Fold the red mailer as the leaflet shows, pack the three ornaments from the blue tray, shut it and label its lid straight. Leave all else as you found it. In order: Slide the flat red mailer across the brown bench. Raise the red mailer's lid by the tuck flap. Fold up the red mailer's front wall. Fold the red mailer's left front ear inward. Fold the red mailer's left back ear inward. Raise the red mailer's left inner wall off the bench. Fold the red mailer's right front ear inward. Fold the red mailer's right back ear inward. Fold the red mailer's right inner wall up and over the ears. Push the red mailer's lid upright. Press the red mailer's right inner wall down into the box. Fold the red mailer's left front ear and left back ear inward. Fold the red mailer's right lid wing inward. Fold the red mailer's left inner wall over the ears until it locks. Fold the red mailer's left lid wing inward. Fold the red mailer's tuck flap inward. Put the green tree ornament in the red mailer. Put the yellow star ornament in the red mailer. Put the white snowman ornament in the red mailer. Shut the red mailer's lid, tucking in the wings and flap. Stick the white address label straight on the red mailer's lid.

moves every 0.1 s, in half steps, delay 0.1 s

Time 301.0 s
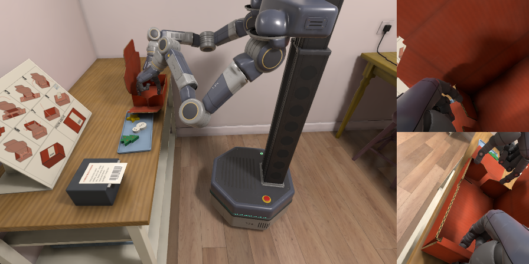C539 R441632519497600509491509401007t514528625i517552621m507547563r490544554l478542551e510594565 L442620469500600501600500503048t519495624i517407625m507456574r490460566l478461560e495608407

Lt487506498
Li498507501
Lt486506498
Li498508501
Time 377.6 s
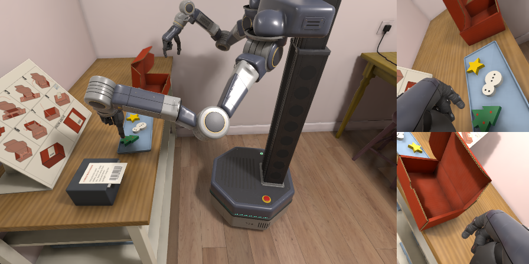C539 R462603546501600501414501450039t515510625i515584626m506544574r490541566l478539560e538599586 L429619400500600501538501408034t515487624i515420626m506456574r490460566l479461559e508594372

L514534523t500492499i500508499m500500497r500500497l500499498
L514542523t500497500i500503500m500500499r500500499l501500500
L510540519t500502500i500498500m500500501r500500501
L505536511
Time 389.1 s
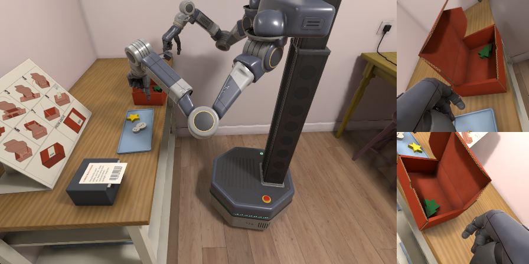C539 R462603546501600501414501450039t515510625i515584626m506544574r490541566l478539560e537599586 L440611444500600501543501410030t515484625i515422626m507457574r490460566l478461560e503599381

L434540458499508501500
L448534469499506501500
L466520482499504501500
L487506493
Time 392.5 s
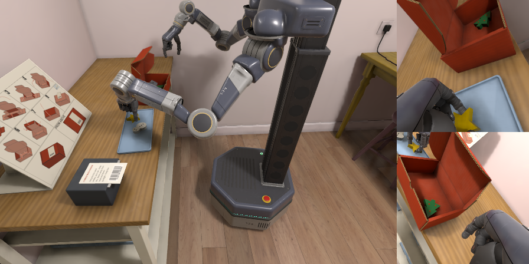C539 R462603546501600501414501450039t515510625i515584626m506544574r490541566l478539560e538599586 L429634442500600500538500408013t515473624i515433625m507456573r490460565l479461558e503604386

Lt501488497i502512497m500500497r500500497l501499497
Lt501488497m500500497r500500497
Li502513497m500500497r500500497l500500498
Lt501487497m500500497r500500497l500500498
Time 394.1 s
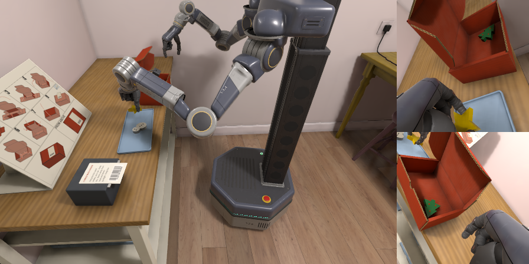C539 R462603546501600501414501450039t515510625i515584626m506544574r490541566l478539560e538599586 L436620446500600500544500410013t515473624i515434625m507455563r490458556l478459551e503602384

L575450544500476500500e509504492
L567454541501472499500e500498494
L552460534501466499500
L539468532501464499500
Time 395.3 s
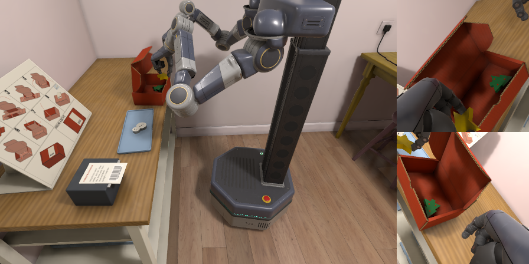C539 R462603546501600501414501450039t515510625i515584626m506544574r490541566l478539560e537599586 L459604487501600500593499464013t515473624i515434625m507455563r490458556l478459551e484592410

L471528580501478501500
L463534557500484500500
L458540529500492500500
L456544509
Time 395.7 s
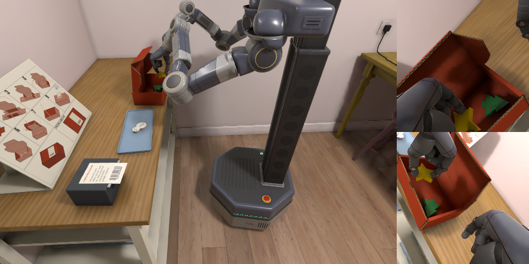C539 R462603546501600501414501450039t515510625i515584626m506544574r490541566l478539560e538599586 L451611500501600499597499476013t515473624i515434625m507455563r490458556l478459551e483591422

L459546501
L465546498501500501500
L469546499e506514492
L475544499e504510493
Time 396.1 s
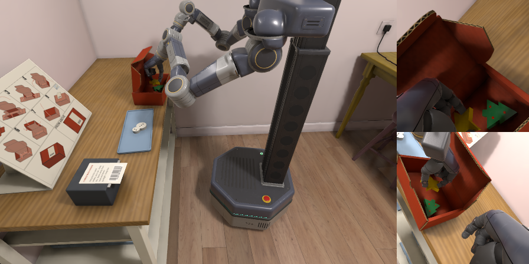C539 R462603546501600501414501450039t515510625i515584626m506544574r490541566l478539560e538599586 L443622501500600500597500477013t515473624i515434625m507455563r490458556l478459551e484595421

L482540498
L487534498
L490532498
L493528498
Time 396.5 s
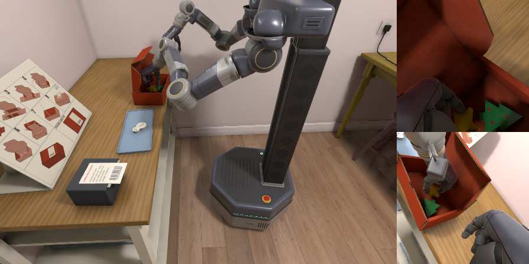C539 R462603546501600501414501450039t515510625i515584626m506544574r490541566l478539560e537599586 L439630501500600500597500477013t515473624i515434625m507455563r490458556l478459551e486598421

L494522500
L497514500
hold
hold
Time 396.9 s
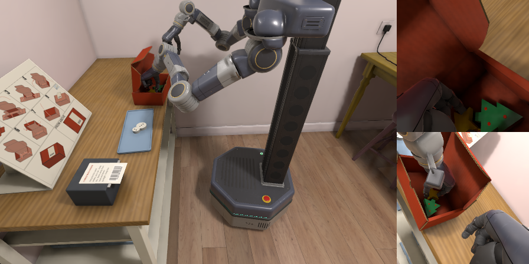C539 R462603546501600501414501450039t515510625i515584626m506544574r490541566l478539560e537599586 L438634501500600500597500477013t515473624i515434625m507455563r490458556l478459551e487599421

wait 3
L502498496
hold
hold
L501498499
hold
Lt501490498i501509498r500499500
Lt500497499i500503499
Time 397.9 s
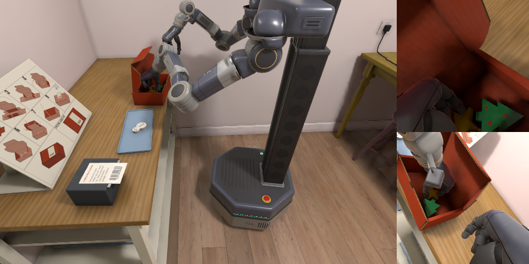C539 R462603546501600501414501450039t515510625i515584626m506544574r490541566l478539560e537599586 L438634501500600500597500477014t515473624i515434625m507455563r490458556l478459551e487599420

Lt500501500i500499500r500501500
Lt500502500i500498500r500501500
Lt500503500i500497500
Lt500504500i500496500
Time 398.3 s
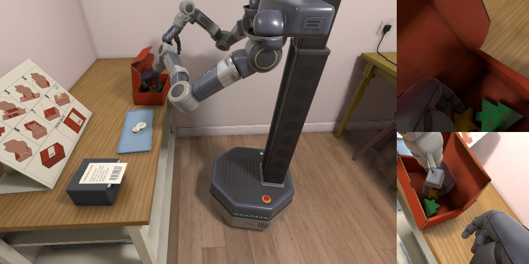C539 R462603546501600501414501450039t515510625i515584626m506544574r490541566l478539560e537599586 L438634501500600500597500477017t515475624i515431625m507455563r490458556l478459551e487599420

Lt500507500i500493500m500501505r500501504l500501501
Lm500502507l501502505
Lm500501507r500501507l501502505
Lm500500506l500501502
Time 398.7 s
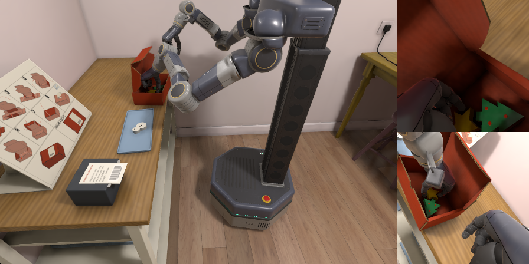C539 R462603546501600501414501450039t515510625i515584626m506544574r490541566l478539560e537599586 L438634501500600500597500477026t515482624i515424625m507457570r490460561l479461555e487599420

Lr500500504l500500502
Lm499500503r500500502
L501496499r500500502l501501502
L506484497l500500502
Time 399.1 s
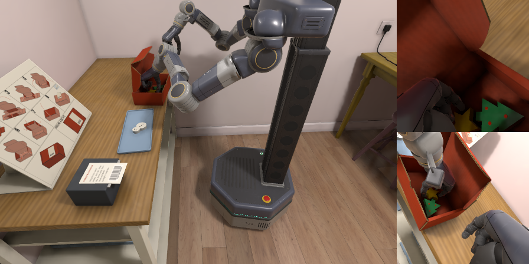C539 R462603546501600501414501450039t515510625i515584626m506544574r490541566l478539560e537599586 L438633501500600500597500477027t515482624i515424625m506457574r490460565l479461558e487599421

L509470497l500500502
L513456496
L520448498e489478500
L528442498e487474501
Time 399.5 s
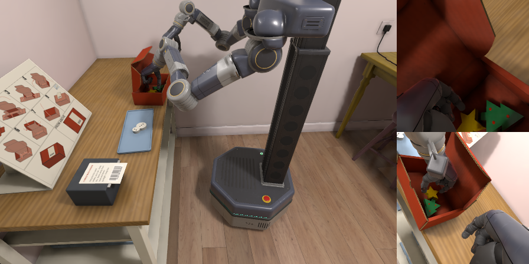C539 R462603546501600501414501450039t515510625i515584626m506544574r490541566l478539560e537599586 L441625501500600500597500477027t515482624i515424625m506457574r490460566l478461559e485596421

L537440495
L547438494
L554440493
L556446480500502500500
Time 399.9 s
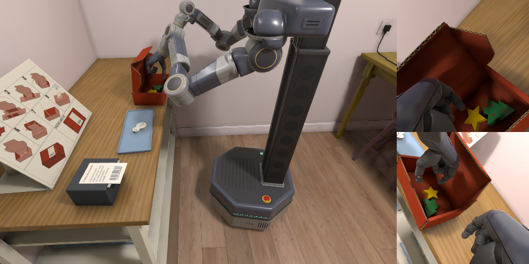C539 R462603546501600501414501450039t515510625i515584626m506544574r490541566l478539560e538599586 L450611500500600500597500477027t515482624i515424625m506457574r490460566l478461559e483592421

L553452460500504500500e496490476
L541462433500506500500e502496451
L529474411499510499500e513508430
L516484401500512497500e524518416
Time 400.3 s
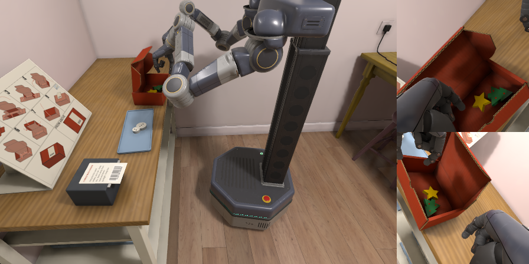C539 R462603546501600501414501450039t515510625i515584626m506544574r490541566l478539560e537599586 L459603487499600500596501472027t515482624i515424625m506457574r490460566l478461559e484591411

L502494398500512497500e536524410
L487506399499514499500e547530410
L474518403500514500500e557532415
L465528409500514500500e564534425
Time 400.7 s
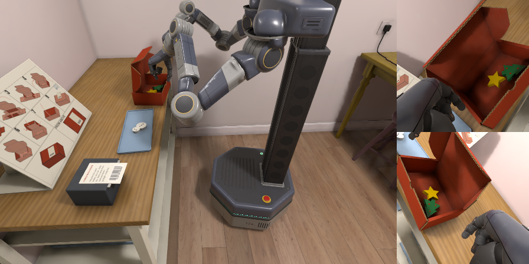C539 R462603546501600501414501450039t515510625i515584626m506544574r490541566l478539560e537599586 L457604465500600501593500462027t515482624i515424625m506457574r490460566l478461559e494598392

L464532410500516500500e566532436
L467532407500516500500
L471530406500516500500
L471526406499516501500
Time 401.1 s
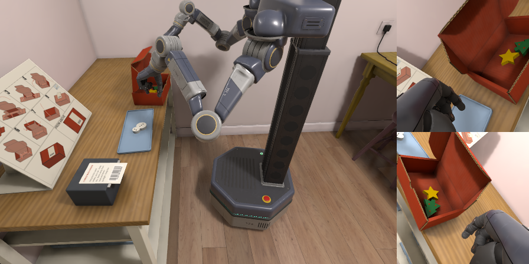C539 R462603546501600501414501450039t515510625i515584626m506544574r490541566l478539560e537599586 L450611444500600501587500451027t515482624i515424625m506457574r490460566l478461559e509605379

L471524406499516501500
L467524407500514500500e537502473
L461524413500512500500
L463520430499510501500
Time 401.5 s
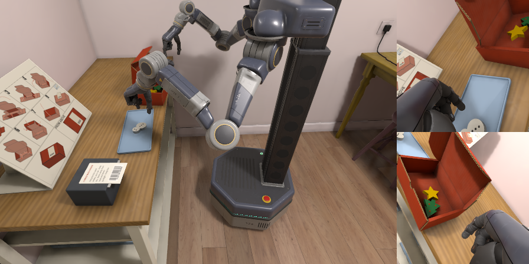C539 R462603546501600501414501450039t515510625i515584626m506544574r490541566l478539560e537599586 L442617424500600501581500442027t515482624i515424625m506457574r490460566l478461559e518606374

L473514451499508501500
L486506474
hold
hold
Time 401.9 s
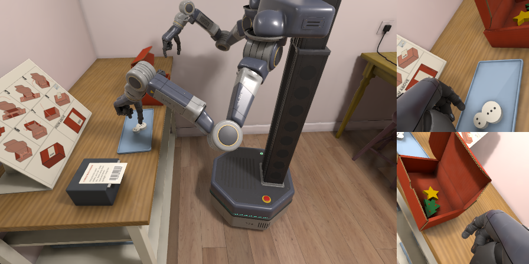C539 R462603546501600501414501450039t515510625i515584626m506544574r490541566l478539560e537599586 L438619417500600500579500439027t515482624i515424625m506457574r490460566l478461559e519606373

hold
hold
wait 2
L503500503
hold
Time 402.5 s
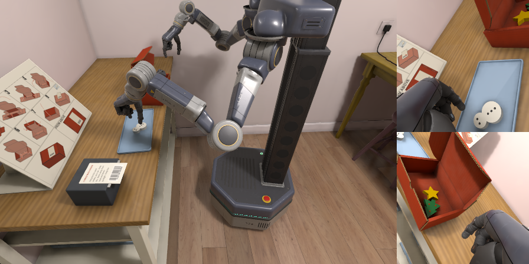C539 R462603546501600501414501450039t515510625i515584626m506544574r490541566l478539560e537599586 L438619417500600500579500439027t515482624i515424625m506457574r490460566l478461559e519606373

hold
L501498501
hold
L500508506500498500500t500497500i500503500
L500526517500492500500t501492499i501507499m500499498r500500498l501500499
L500538523500488500500t500497500i500502500m500499500r500500499l501500500
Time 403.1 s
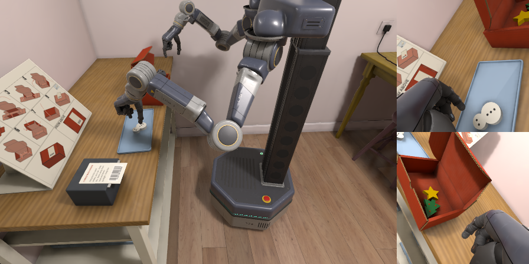C539 R462603546501600501414501450039t515510625i515584626m506544574r490541566l478539560e537599586 L438621419500600500580500440025t515481624i515425625m506457574r490460566l478461559e519608374

L501540521500490500500t500501500r500500501
L501538513500494500500r500500501l500500501
L501534504e513512507
L501526501e511508503
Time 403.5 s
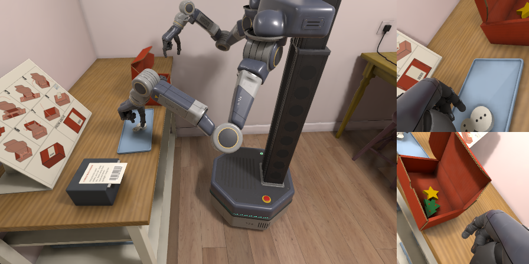C539 R462603546501600501414501450039t515510625i515584626m506544574r490541566l478539560e537599586 L437630423500600500584500445024t515480624i515426625m506456574r490460566l479461560e522612377

L501518499e508508503
L503512500500498500500e504506502
hold
hold
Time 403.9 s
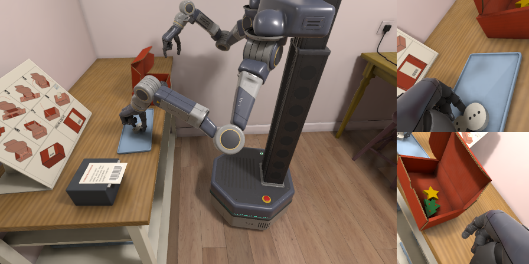C539 R462603546501600501414501450039t515510625i515584626m506544574r490541566l478539560e537599586 L437634423501600500584500446024t515480624i515426625m506456574r490460566l479461560e523613378

hold
hold
hold
L500498497
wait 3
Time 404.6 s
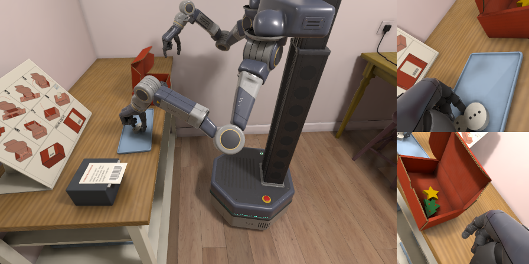C539 R462603546501600501414501450039t515510625i515584626m506544574r490541566l478539560e537599586 L437633422500600500584500446024t515480624i515426625m506456574r490460566l479461560e523613378

Lt500495500i500505500
hold
Lt500495500i500505500
Lt500496500i500505500
Lt500496500i500505500
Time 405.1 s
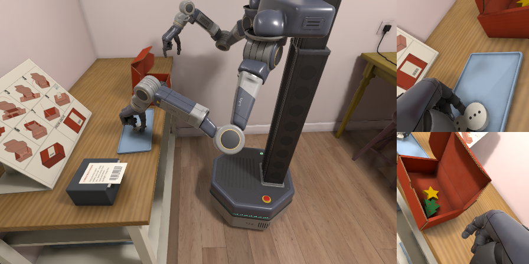C539 R462603546501600501414501450039t515510625i515584626m506544574r490541566l478539560e537599586 L437633422500600500584500446016t515474624i516432626m506456574r490460566l479461560e523613378

Lt500496500i500505500
Lt500496500i500506500
Lt500498499i500503499
Lt500494499i500507498m500500498r500500498l500500498
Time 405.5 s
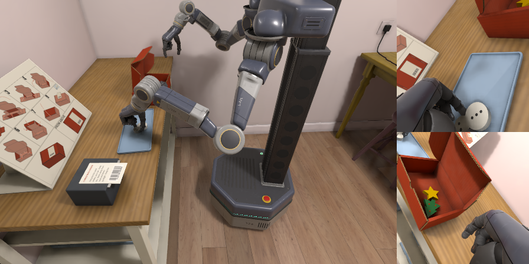C539 R462603546501600501414501450039t515510625i515584626m506544574r490541566l478539560e537599586 L437633422500600500584500446011t515472624i515436626m506456574r490460566l479461560e523613378

Lt500495498i500505498m500500497r500500497l501500497
Lt500494499r500500497
Li501505499m500500497r500500497l501500497
Lm500500497r500500497
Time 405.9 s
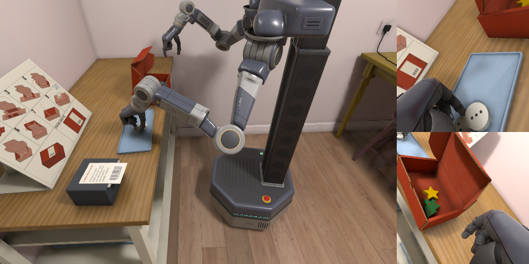C539 R462603546501600501414501450039t515510625i515584626m506544574r490541566l478539560e537599586 L437633422500600500584500446010t515471624i515437625m506456571r490460563l479461556e523613378

Lm500500497l500499498
hold
Lm500500497r500499498l500499499
hold
hold
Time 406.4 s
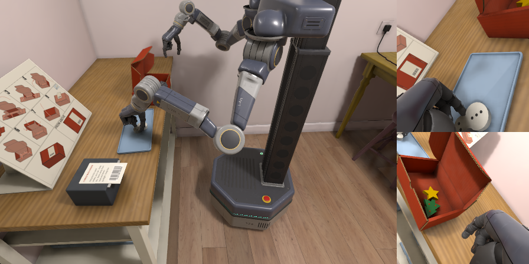C539 R462603546501600501414501450039t515510625i515584626m506544574r490541566l478539560e537599586 L437633422500600500584500446010t515471624i516437625m506456566r490459560l479460554e523613378

L503482500
L503464503
L508454509
L514452517499498501500
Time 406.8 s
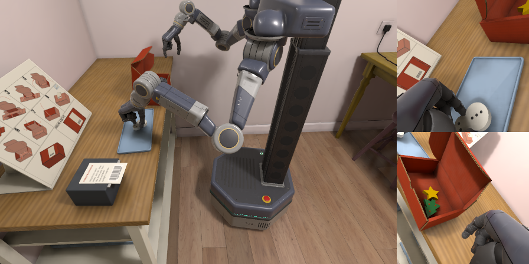C539 R462603546501600501414501450039t515510625i515584626m506544574r490541566l478539560e537599586 L438627423500600500584500446010t515471624i516437625m506456566r490459559l479460554e520611376

L526450542499494501500
L537450564499488501500
L541456580496484501500t501494498i500506498r500499499l500500499e459482515
L541462586496482501500t501492498i501507498l500499499e447476523
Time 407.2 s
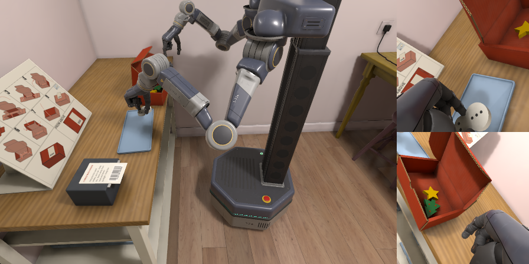C539 R462603546501600501414501450039t515510625i515584626m506544574r490541566l478539560e537599586 L444617436499600498589500453010t515471624i515437625m506456566r490459559l479460554e514608378

L544460583496482501500t501491498i501509498m500500498r499499498l500499498
L548458579496484501500t501490497i501510497
L549456577497486500500t501489497i501511497m500499498r500499498
L544458580497488500500t501488497i502512496
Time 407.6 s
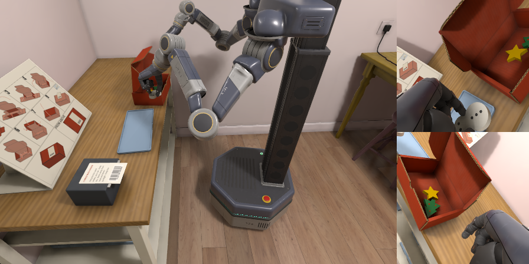C539 R462603546501600501414501450039t515510625i515584626m506544574r490541566l478539560e537599586 L454608454498600495594500465009t515470624i515437625m506455564r490458557l478459552e500601387

L529472585499488501500r500499499e433460572
L514488592499488501500m500500499l500499499e442464581
L494506592497490500500e454474580
L476522584499492501500t501491498i501507498e470484573
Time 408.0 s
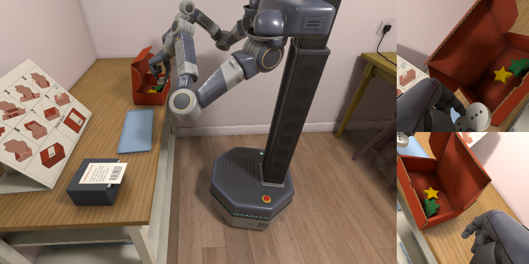C539 R462603546501600501414501450039t515510625i515584626m506544574r490541566l478539560e537599586 L457605474498600492596499473009t515471624i515438625m506455563r490457556l478458551e487594404

L465532559499494501500t501493498i501506498
L461540532500496500500t501491498i501508498
L463546513t501490497i501510497
L466550502501500501500t501489497i502511497
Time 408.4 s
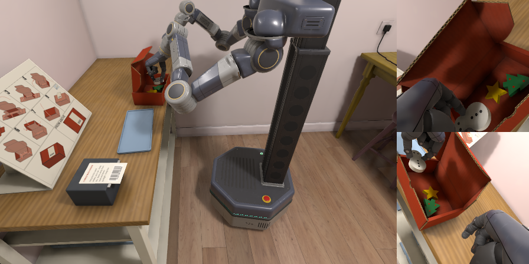C539 R462603546501600501414501450039t515510625i515584626m506544574r490541566l478539560e537599586 L448613484499600491597499477010t515470624i515437625m506455563r490457556l478458551e486595411

L475552499t501488497i502513497
L484550498t501490498i502511497
L493546498t501491498i501510497e513518490
L496542498t501495499i501506498e511514492
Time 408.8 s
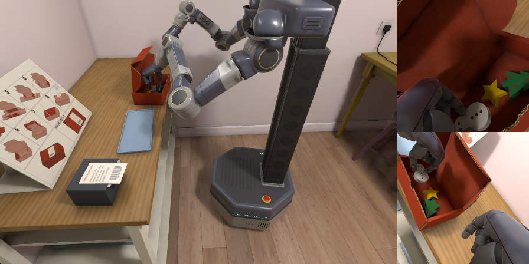C539 R462603546501600501414501450039t515510625i515584626m506544574r490541566l478539560e537599586 L444625484498600492597500476009t515470624i515437625m506455562r490457556l478458551e489600409

L499536499i501505499m500500502r500500501l501501501e511516495
L501532499t500495499l501501502e511516495
L503526497m500501502r500501502e509512497
L501518499m500501502
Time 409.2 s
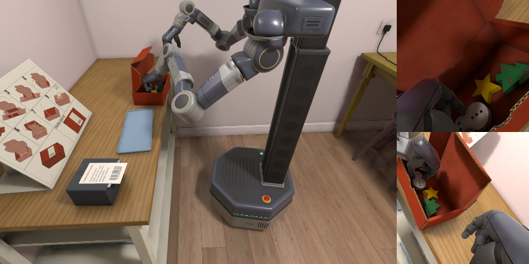C539 R462603546501600501414501450039t515510625i515584626m506544574r490541566l478539560e538599586 L444632484498600492597500477010t515471624i516437626m506455564r490458558l479459552e491603408

L501510499
Lt501494498
Lt501492498i501507498m500499500
Lt501491498i501509497m500499499r500499499l500500499
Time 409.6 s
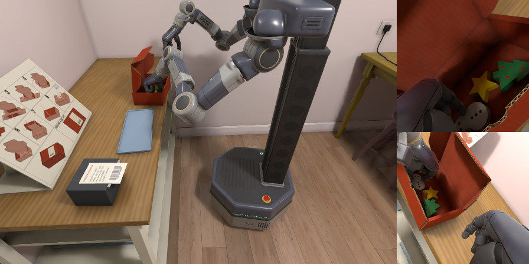C539 R462603546501600501414501450039t515510625i515584626m506544574r490541566l478539560e537599586 L444634484498600492597500476009t515470624i516437626m506456566r490458558l479459553e491603408

Lt501494499i501507498
Lt500498500i500502500m500501500r500500499
Lt500501500i500499501m500501501r500501501l500500501
Lt500502500i500497500
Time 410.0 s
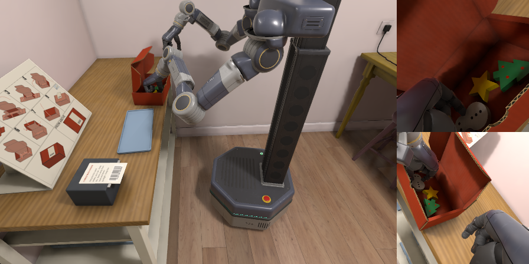C539 R462603546501600501414501450039t515510625i515584626m506544574r490541566l478539560e537599586 L444634484498600492597500476010t515471625i516436626m506456565r490458558l478459552e491603408

Lt500503500i500497500
Lt500504500i500496500
Lt500505500i500494500m500501503r500500502l501502503
Lm500500505l501502505
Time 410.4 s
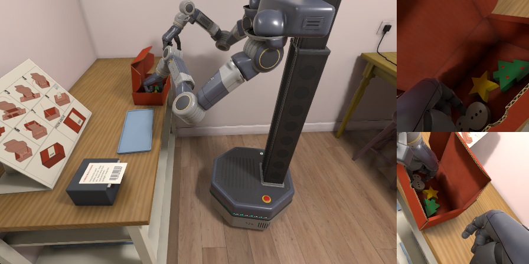C539 R462603546501600501414501450039t515510625i515584626m506544574r490541566l478539560e537599586 L444634484498600492597500477017t515475624i516431626m506457566r490458559l478459554e491603408

Lt500503500m500500506l500500505
Lt500503500i499499500m500500505r500500502l500500505
Ll500500505
Lm500500502r500500502
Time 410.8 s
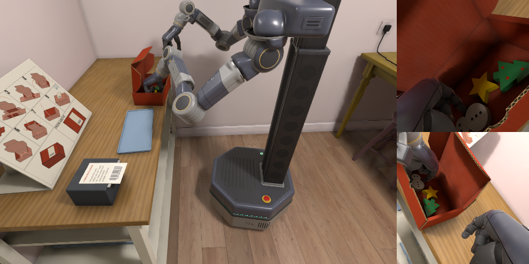C539 R462603546501600501414501450039t515510625i515584626m506544574r490541566l478539560e537599586 L444634484498600492597500477021t515478624i515428626m506457573r490459562l479461560e491603408

Lr500500502l500501503
Lt501501500
L501496499r500500502l501500501
L503486500l501500499
L501472501t500499500r500501501
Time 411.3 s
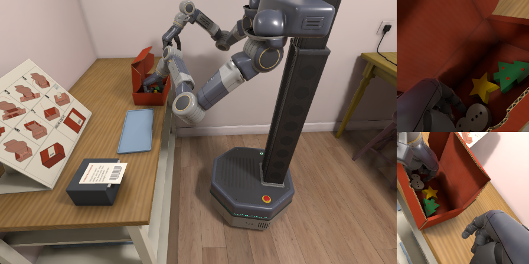C539 R462603546501600501414501450039t515510625i515584626m506544574r490541566l478539560e537599586 L444632484498600492597500477022t515480624i515428626m506457574r490459565l479461563e491603408

L503458503r500501501l500500498
L506446503501500501500l500500498
L511438500504502504500
L523434498506506506500e489478491
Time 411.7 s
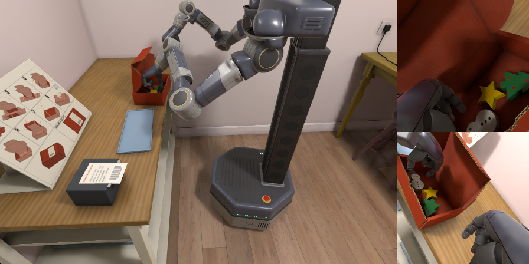C539 R462603546501600501414501450039t515510625i515584626m506544574r490541566l478539560e537599586 L445621485497600493597502476021t515478624i515428626m506457574r490460566l479461560e488599410

L534434492510510507500e495484480
L544438488514512509500e505496473
L544452488511510509500
L537468489508508506500
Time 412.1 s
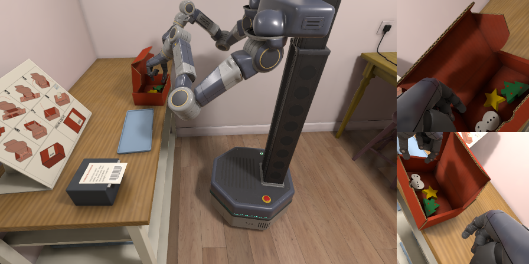C539 R462602546501600501414501450039t515510625i515584626m506544574r490541566l478539560e537599586 L453608483490599502594511469021t515478624i515428626m506457574r490460566l479461560e488597405

L521484493506506503500
hold
hold
hold
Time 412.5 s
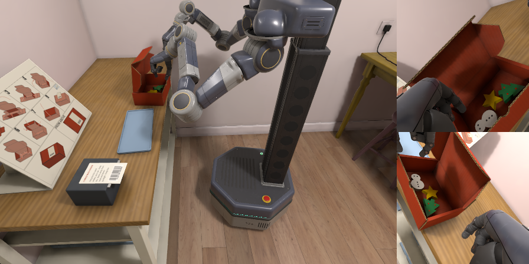C539 R462603546501600501414501450039t515510625i515584626m506544574r490541566l478539560e537599586 L455606483488599505593513467021t515478624i515428626m506457574r490460566l479461560e489598403

Lt500501500i500499500m500500501
Lt499508501i501490501m499499511r499500503
Lt499520502i500478501m498490532r499498527l501503512
Lt500527500i503476500m498462547r497473551l499491537
Lt501525497i504482498m498441537r497444549l495458546
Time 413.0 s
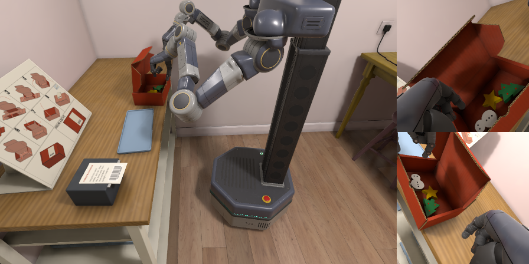C539 R462603546501600501414501450039t515510625i515584626m506544574r490541566l478539560e537599586 L455606483488599505593512467047t514493627i515410628m505453598r490461584l480464569e489598403

Li505488497m500449516r498444526l491438529
Lm500475502r501465505l492446503
Lm500491499r501482498l498472493
hold
